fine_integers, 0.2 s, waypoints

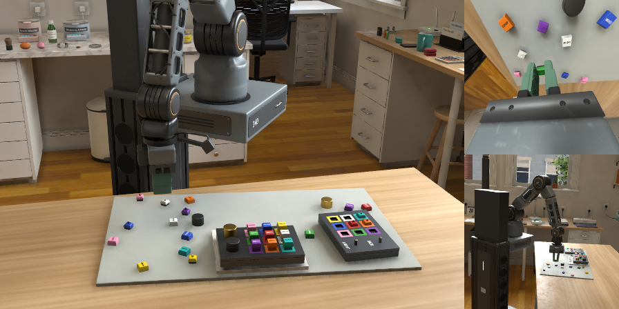R 91 -358 876, 0 0 -100, 58 -81 0, 14. Base. Camera 664 -1268 1392, -38 84 -38, 91 41 1
9140,-35794,87591,29888,9591,-90,1432,0,0,0

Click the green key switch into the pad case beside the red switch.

14881,-34839,88696,29914,9618,-26,30,-1,0,-4
